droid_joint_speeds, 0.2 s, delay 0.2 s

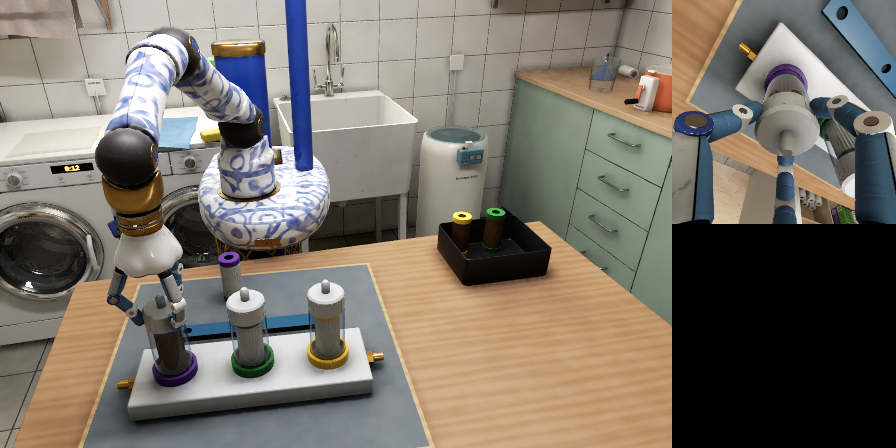R joints 24 46 22 66 -17 71 -102, 626 -119 1027, 0 -1 -100, -17 99 -1, 50, tips 0 -30 146, 31 17 146, -28 18 146. Torso joints 582. Base. Camera 1278 70 1507, -88 11 -47, 13 99 -2

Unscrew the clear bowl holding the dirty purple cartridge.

[0.19, 0.08, 0.40, 0.01, -0.32, 0.07, -1.89, 0.75, 0.000, 0.000, 0.000, 0.000, 0.000, 0.000, 0.000, 0.000, 0.000, 0.000, 0.000, 0.000, 0.00]
